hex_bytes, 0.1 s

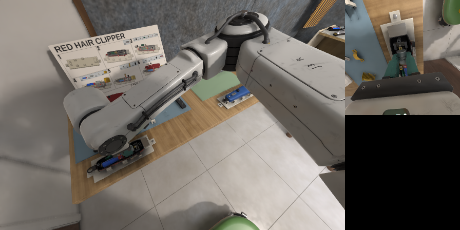R -163 412 144, 0 100 0, 49 0 -87, 23. Base. Head -28 54. Camera 1305, 0 81 58, 100 0 0

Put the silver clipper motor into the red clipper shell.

7FF80180C81780E800A5D800800800800800
